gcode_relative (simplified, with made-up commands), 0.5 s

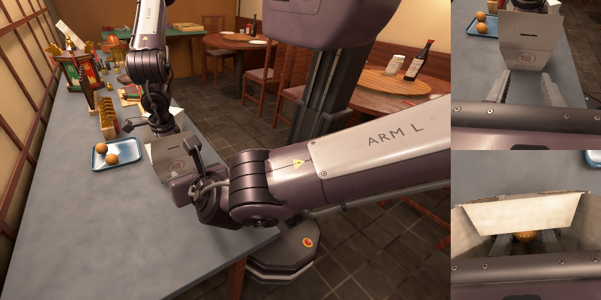R 460 -84 816, 0 -6 -100, 0 -100 6, 39. L 452 84 896, 0 -88 -47, -100 0 0, 46. Base. Camera 544 431 1237, -39 -69 -61, -88 48 2

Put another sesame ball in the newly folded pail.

T1 G91 G1 X4.3 Y-0.6 Z-14.8 A-0.1 B0.1 C-0.5 S50.5
